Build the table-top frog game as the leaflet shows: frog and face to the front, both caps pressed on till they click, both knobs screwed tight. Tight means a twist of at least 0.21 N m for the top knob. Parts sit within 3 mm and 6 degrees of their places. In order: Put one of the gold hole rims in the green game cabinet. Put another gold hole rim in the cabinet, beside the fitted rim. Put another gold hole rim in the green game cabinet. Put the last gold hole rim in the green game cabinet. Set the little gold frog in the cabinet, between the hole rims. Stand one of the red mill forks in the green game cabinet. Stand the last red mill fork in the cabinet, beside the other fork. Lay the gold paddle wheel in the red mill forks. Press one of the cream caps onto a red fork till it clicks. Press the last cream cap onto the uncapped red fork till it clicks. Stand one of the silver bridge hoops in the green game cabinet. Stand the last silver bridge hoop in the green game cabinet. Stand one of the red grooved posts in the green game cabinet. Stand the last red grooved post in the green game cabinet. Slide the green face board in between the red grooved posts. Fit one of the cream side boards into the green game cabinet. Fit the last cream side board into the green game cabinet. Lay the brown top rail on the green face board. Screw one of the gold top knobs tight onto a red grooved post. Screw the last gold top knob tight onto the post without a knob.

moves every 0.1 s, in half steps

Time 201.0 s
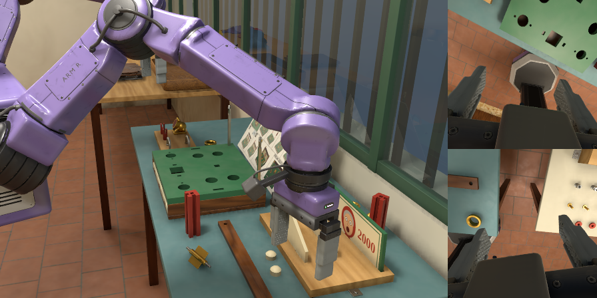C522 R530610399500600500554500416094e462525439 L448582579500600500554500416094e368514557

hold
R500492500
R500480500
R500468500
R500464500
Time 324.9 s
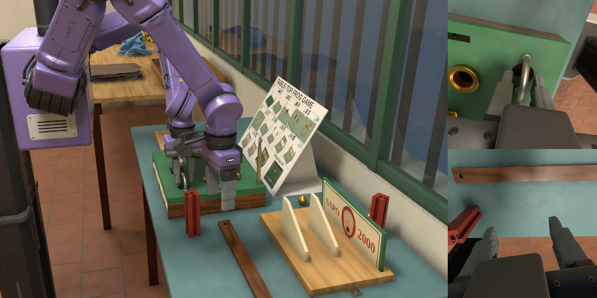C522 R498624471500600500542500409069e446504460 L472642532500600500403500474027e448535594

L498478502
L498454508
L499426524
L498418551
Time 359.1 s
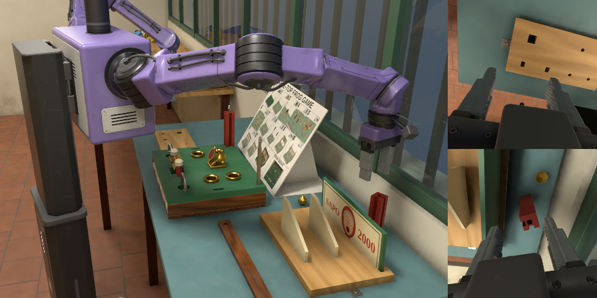C522 R593623498499600500582501557058e517545468 L449624675500600500532500405069e381520664

R528552485501480498500
R522540489501486498500
R513522493501492498500
hold
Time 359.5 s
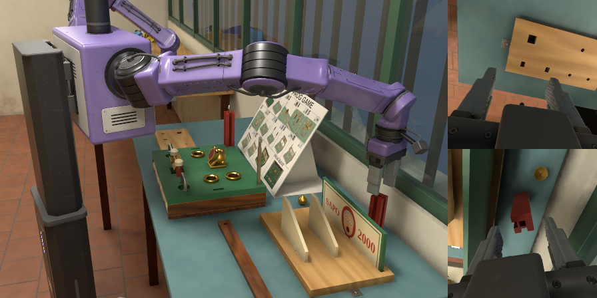C522 R596630496500600500577500563058e520550472 L449624675500600500532500405069e381520664

hold
hold
R500514500
R500530500500498500500
R500552500
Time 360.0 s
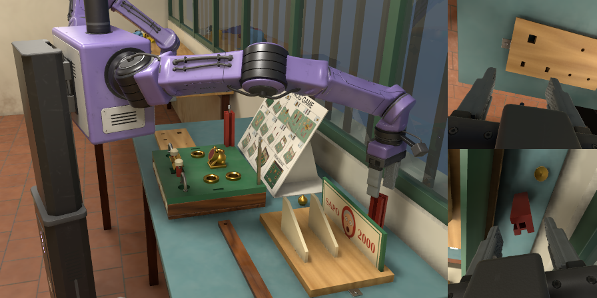C522 R596632496500600500577500564058e520551472 L449624675500600500532500405069e381520664

R500564500
R500562500
R500548500
R500526500
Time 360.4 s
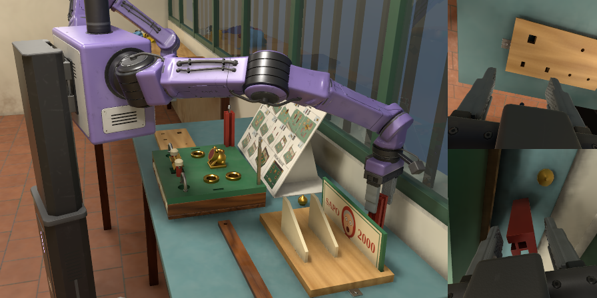C522 R596642496500600500577500564058e522555475 L449624675500600500532500405069e381520664

hold
hold
R500500500500500500460
R500500500500500500460
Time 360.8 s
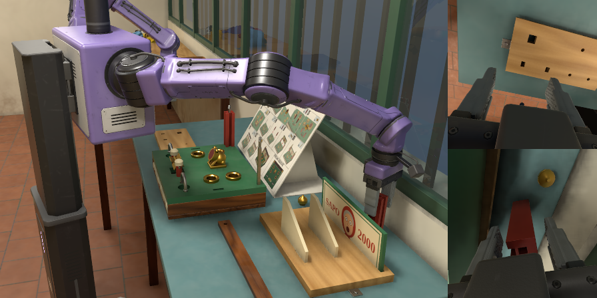C522 R596644496500600500577500564058e522556475 L449624675500600500532500405069e381520664

R500500500500498500460
R500500500500500500466
hold
hold
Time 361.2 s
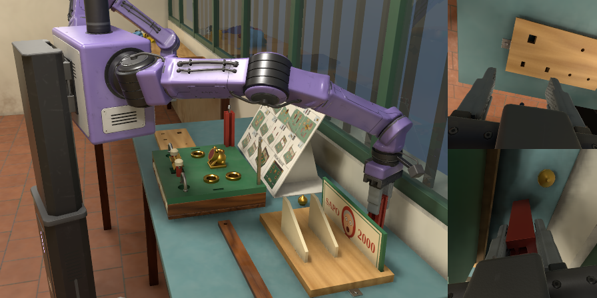C522 R596644496500600500577500564034e522556475 L449624675500600500532500405069e381520664

R500484500
R497462501
R494428503500504500500e484470474
R485404508500510500500
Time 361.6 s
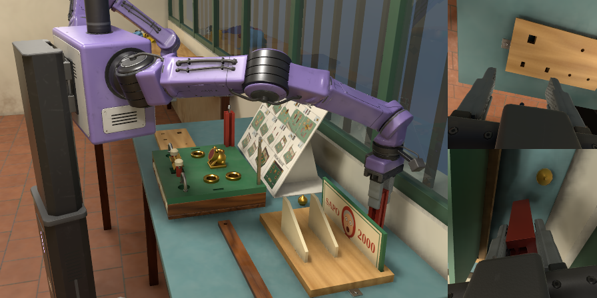C522 R596638496500600500577500564034e521553473 L449624675500600500532500405069e381520664

R472390515500520500500
R462390521500530500500
R453402525499538502500
R447416529499542502500
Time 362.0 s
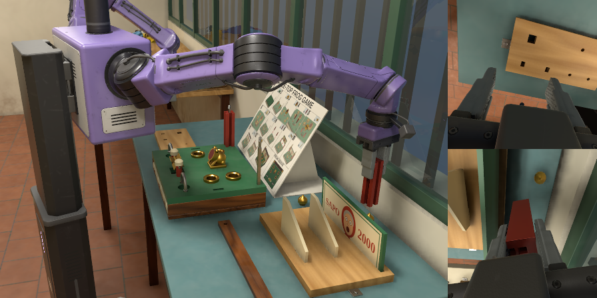C522 R590619500501600500586499550034e515544466 L449624675500600500532500405069e381520664

R444430530499542502500
R444440530501544503500
R444450530501544503500
R443456531501544503500e477476484
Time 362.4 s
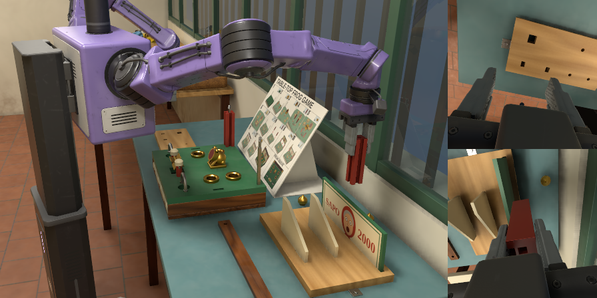C522 R580607505501600500597499525034e510537461 L449624675500600500532500405069e381520664

R443462531499544502500e477478484
R445466532499544502500
R444470530499544502500
R444472530499544502500
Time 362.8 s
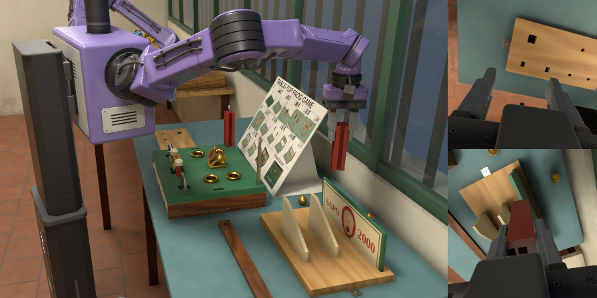C522 R570601511501600500600499498034e506533459 L449624675500600500532500405069e381520664

R444474530502544501500
R443476531502544501500
R445476532502544501500
R446478531499544502500e479468505
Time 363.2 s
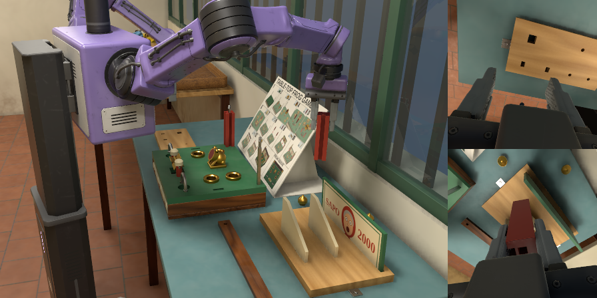C522 R560597516501600500596499471034e501527458 L449624675500600500532500405069e381520664

R446478531499544502500
R444480530499544502500
R444478530500544500500
R444478530500544500500e478474504
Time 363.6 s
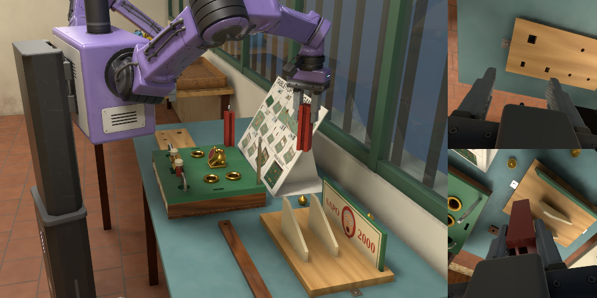C522 R551593522500600500584499446034e497520460 L449624675500600500532500405069e381520664

R444480530502544501500e491500491
R446480531502544501500e500518482
R447484529501544503500e504520484
R447484529499542502500e503512490
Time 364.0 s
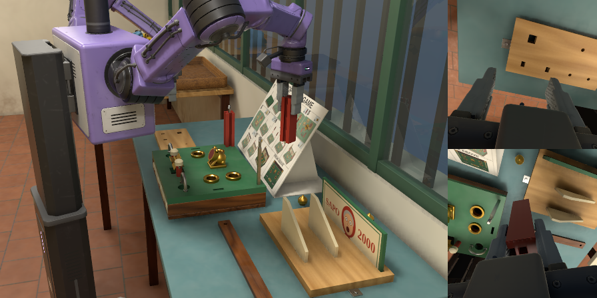C522 R541589527501600500566500425034e495521457 L449624675500600500532500405069e381520664

R446486531499542502500e503506495
R445486532500544500500e500498500
R446490531500544500500e498494504
R447496529502542501500e496490507
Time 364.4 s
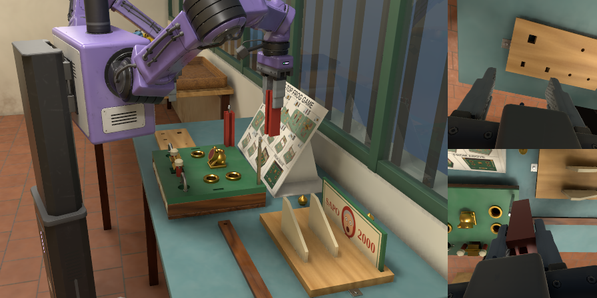C522 R531587533501600499543499410034e495521457 L449624675500600500532500405069e381520664

R457506523502534501500e500496504
R469514516502524501500e504500505
R483512507500514500500e505504503
R494506503
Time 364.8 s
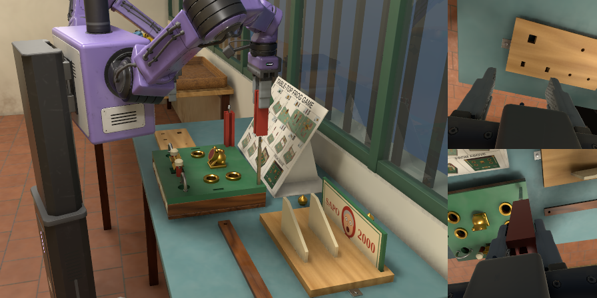C522 R524589536500600500527500404034e496520458 L449624675500600500532500405069e381520664

hold
hold
R500500500
R500504500
R502508501e511514497
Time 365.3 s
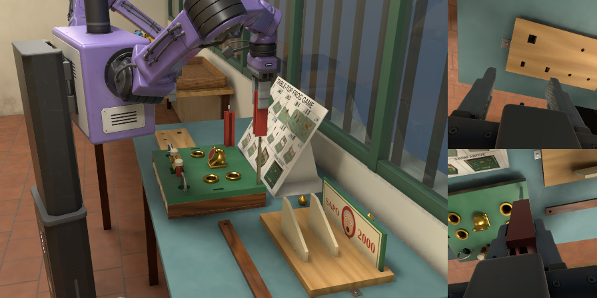C522 R524589536500600500526500403034e496521458 L449624675500600500532500405069e381520664

R502512501e513520496
R502512501e516524495
R500512500e512520495
R500512500e513520493
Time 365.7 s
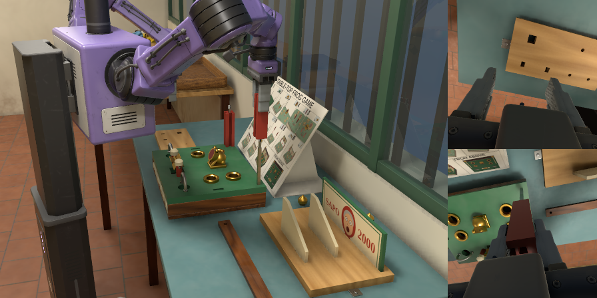C522 R525591536500600500526500403034e498524458 L449624675500600500532500405069e381520664

R498514499e512518495
R498514499e512518495
R500512500e511518497
R500512500e511520497
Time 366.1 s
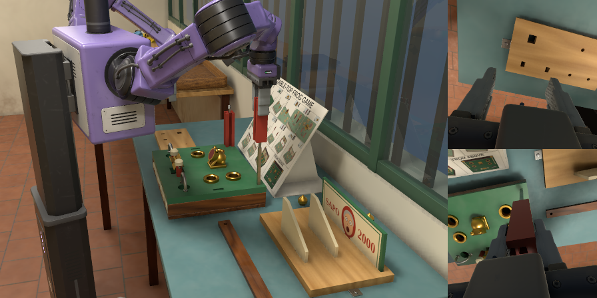C522 R524594536500600500526500403034e500528457 L449624675500600500532500405069e381520664

R500512500e511520497
R500512500e509520496
R500512500e509518496
R500512500e510518498
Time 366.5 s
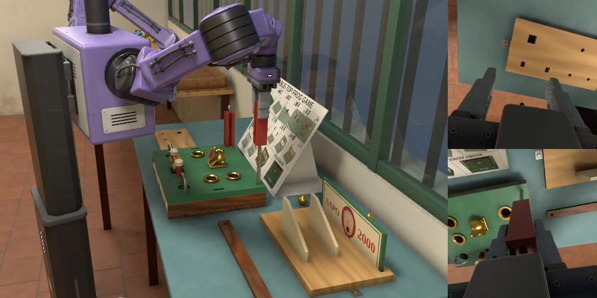C522 R524596536500600500526500403034e502531456 L449624675500600500532500405069e381520664

R500514500e509518496
R500514500e508518497
R498514499
R500512500
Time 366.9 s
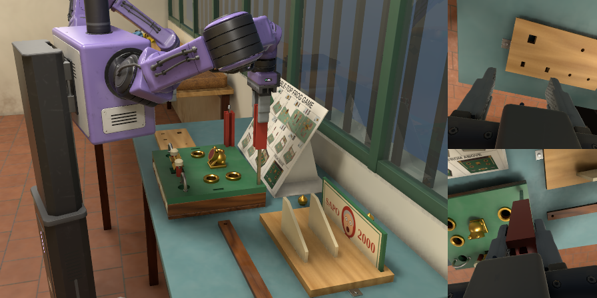C522 R524598536500600500526500403034e504534456 L449624675500600500532500405069e381520664

R498510499
R500508500
hold
R500502500499498502500
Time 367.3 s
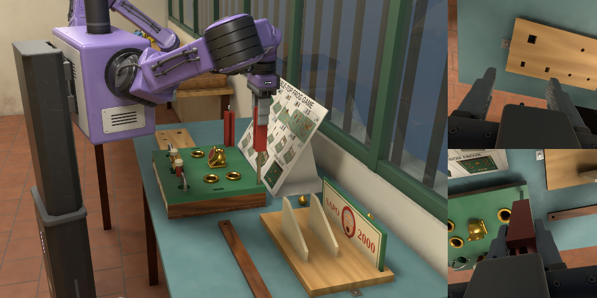C522 R524600536500600500526500403034e504535456 L449624675500600500532500405069e381520664

hold
hold
R498500499
hold
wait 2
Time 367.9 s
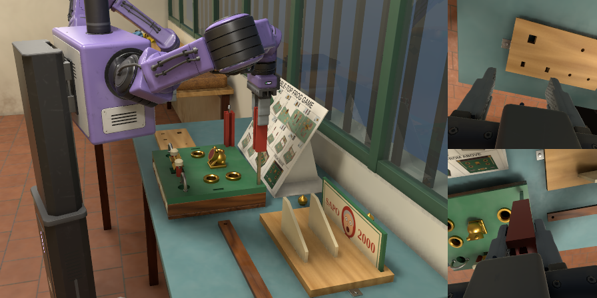C522 R524600536500600500527500404034e504535456 L449624675500600500532500405069e381520664

R498500499
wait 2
R498514499
R498530499
R498546499
R498552499
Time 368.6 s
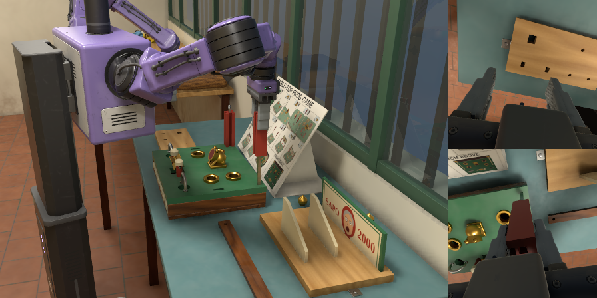C522 R524605536500600500527500404034e505536456 L449624675500600500532500405069e381520664

R498556499
R496558498
R496558498e514522503
R496560498
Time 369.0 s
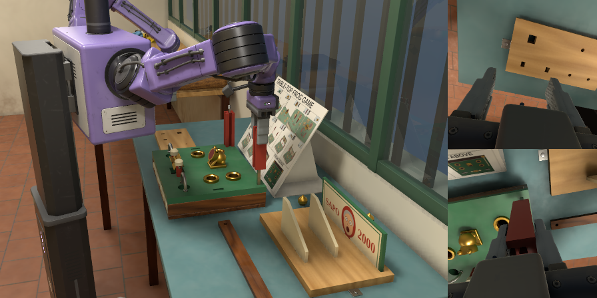C522 R524615536501600500527500404034e507538457 L449624675500600500532500405069e381520664

R496558498
R496556498
R496544498
R496530498
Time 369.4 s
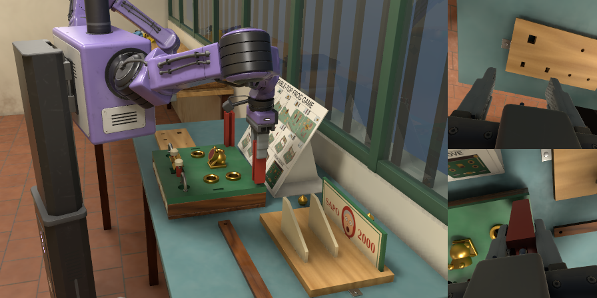C522 R524625536500600500527500404034e510541459 L449624675500600500532500405069e381520664

R496516498
hold
hold
R498498499
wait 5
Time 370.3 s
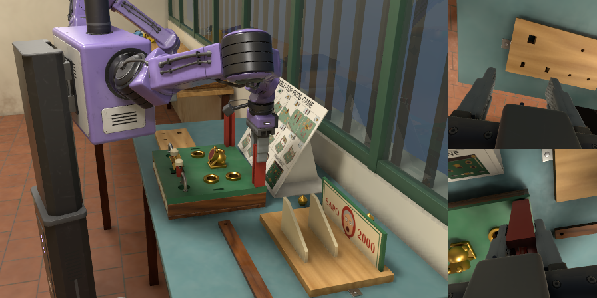C522 R524627536500600500527500404034e510541459 L449624675500600500532500405069e381520664

hold
hold
R498500499500500500515
hold
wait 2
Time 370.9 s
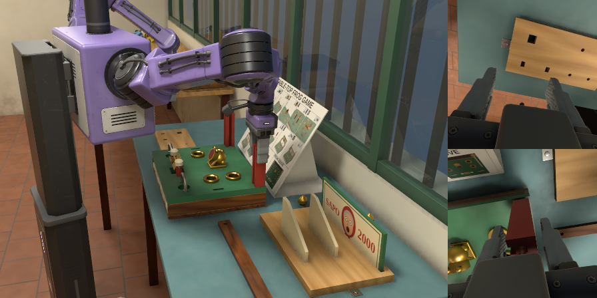C522 R524627536500600500527500404049e510541459 L449624675500600500532500405069e381520664

R500502500
hold
hold
R498488499
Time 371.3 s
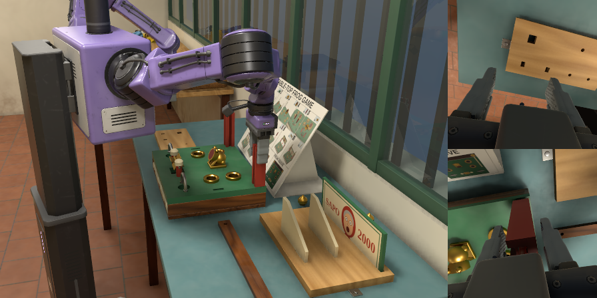C522 R524627536500600500527500404049e510541459 L449624675500600500532500405069e381520664

R500472500
R500446500
R501420498
R509408491500492500500e476490476
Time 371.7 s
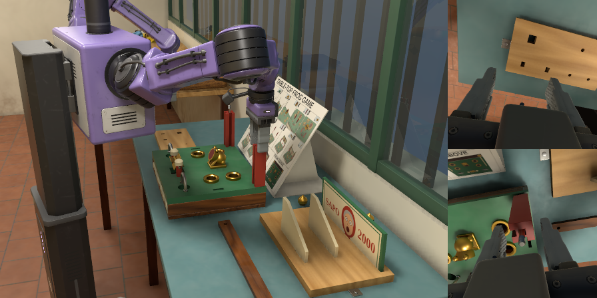C522 R524616536500600500527500404049e508539457 L449624675500600500532500405069e381520664

R522412480500482500497
R537440467499470502500
R547474457499462502500
R552500452499456502500
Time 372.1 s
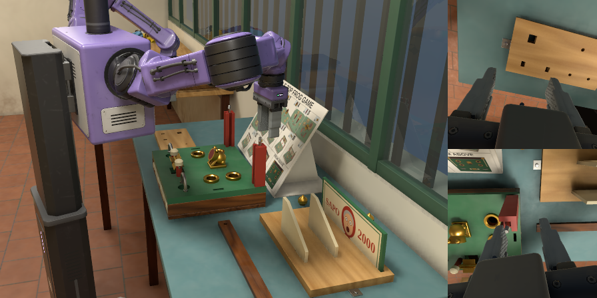C522 R531607530500600501545501410046e504542452 L449624675500600500532500405069e381520664

R552510452500456500500
R551510454498456499500
R551510454498456499496
R551508454498456499500
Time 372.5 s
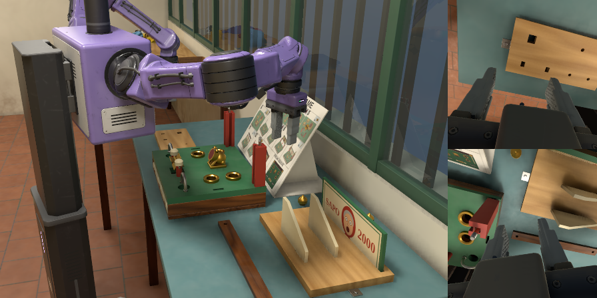C522 R540608522499600500568501426042e502549447 L449624675500600500532500405069e381520664

R552510452498456499500
R552510452498456499500
R552510452498456499497
R551510454500456500500
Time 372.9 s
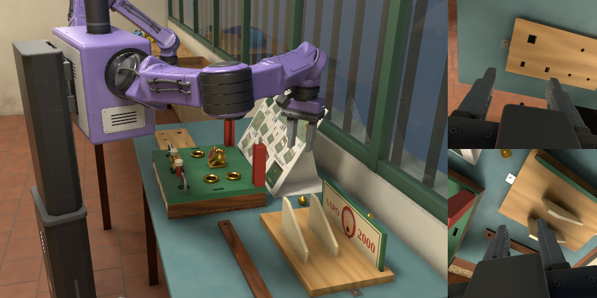C522 R550610513499600500585500448039e501553445 L449624675500600500532500405069e381520664

R551510454501456498500
R551510454501456498500
R551510454500456500500
R552510452498456499500
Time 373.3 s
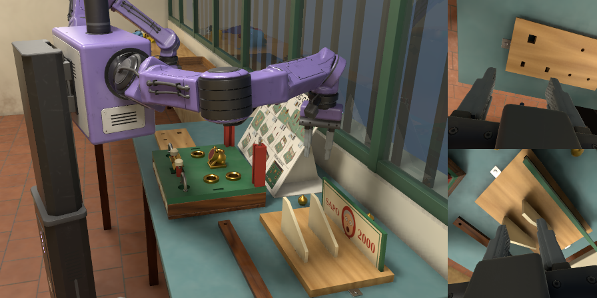C522 R559612505499600501596501474039e500555444 L449624675500600500532500405069e381520664

R551510454498456499497
R551512454499456497500
R551512454501456498500
R551514454500456500500
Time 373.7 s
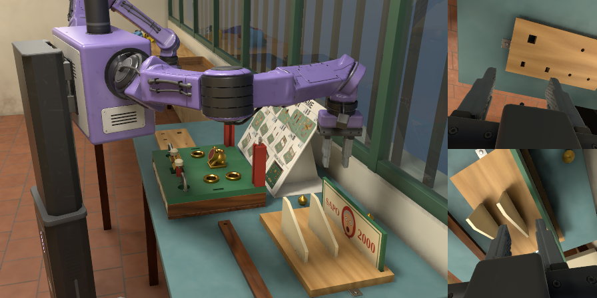C522 R568614496499600500600501501036e501555445 L449624675500600500532500405069e381520664

R551516454500456500500
R545518460498462499500
R534520468499470497500
R522514480499480497500
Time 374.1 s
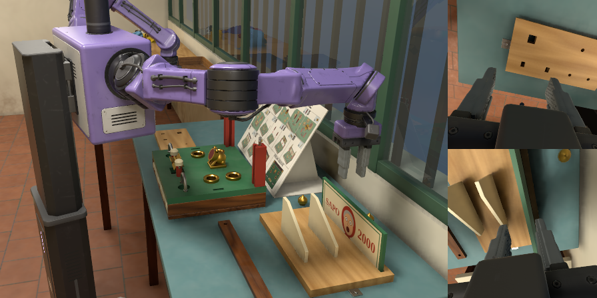C522 R576618489499600500597501524036e504553448 L449624675500600500532500405069e381520664

R510508489
hold
hold
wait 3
R502500501
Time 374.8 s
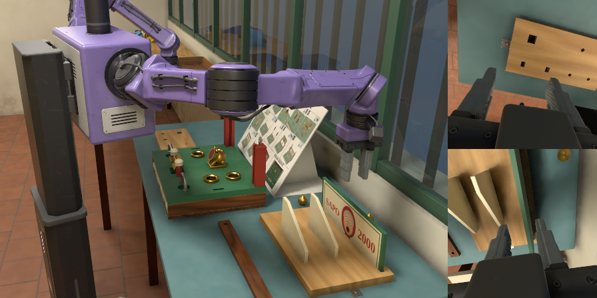C522 R576618489500600500596500526036e504554448 L449624675500600500532500405069e381520664

hold
hold
hold
R500516500
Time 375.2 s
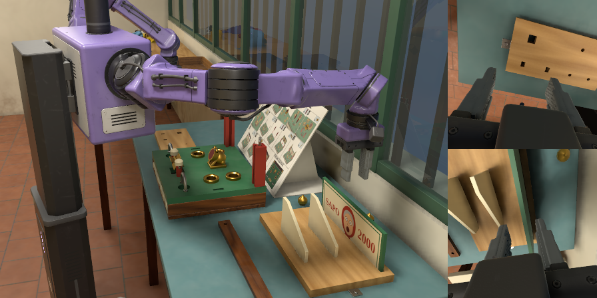C522 R577618489500600500596500526036e504553448 L449624675500600500532500405069e381520664

R502534501
R504558502
R508572502e512512511
R508582502e517512515
